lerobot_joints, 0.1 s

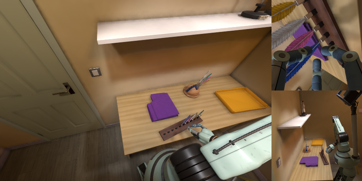R joints 96 55 137 -89 -55 -132, 128 -292 114, 76 1 -65, -32 88 -36, 20, tips 0 -18 146, 16 9 147, -16 10 146. Torso joints 304. Base. Camera 42 179 834, 60 -26 -76, -40 -92 0
{"j1.pos": 96.1, "j2.pos": 54.5, "j3.pos": 136.7, "j4.pos": -89.2, "j5.pos": -54.7, "j6.pos": -131.7, "grip.pos": 14, "thumb_x.pos": 0.0, "thumb_y.pos": -18.2, "thumb_z.pos": 146.4, "index_x.pos": 15.6, "index_y.pos": 9.1, "index_z.pos": 146.7, "middle_x.pos": -15.6, "middle_y.pos": 9.6, "middle_z.pos": 146.2, "t1.pos": 303.8, "forward.pos": 0.0, "left.pos": 0.0, "turn_left.pos": 0.0}

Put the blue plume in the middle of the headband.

{"j1.pos": 92.7, "j2.pos": 60.4, "j3.pos": 135.5, "j4.pos": -82.6, "j5.pos": -55.2, "j6.pos": -137.8, "grip.pos": 14, "thumb_x.pos": 0.0, "thumb_y.pos": -18.3, "thumb_z.pos": 146.4, "index_x.pos": 14.8, "index_y.pos": 8.7, "index_z.pos": 146.7, "middle_x.pos": -14.8, "middle_y.pos": 8.8, "middle_z.pos": 146.2, "t1.pos": 303.8, "forward.pos": 0.0, "left.pos": -0.2, "turn_left.pos": 0.0}
